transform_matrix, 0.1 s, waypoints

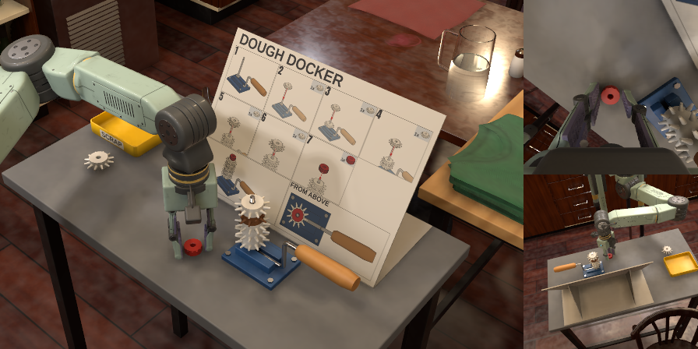R 527 -252 846, 0 0 -100, 63 -77 0, 38. Camera -169 -798 1723, 66 39 -64, 52 -85 1
matrix: 0.773 0.634 -0.002 0.527 0.634 -0.773 0.004 -0.252 0.000 -0.005 -1.000 0.846; gripper: 0.038

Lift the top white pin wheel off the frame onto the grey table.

matrix: 0.767 0.642 -0.001 0.527 0.642 -0.767 0.004 -0.253 0.002 -0.004 -1.000 0.853
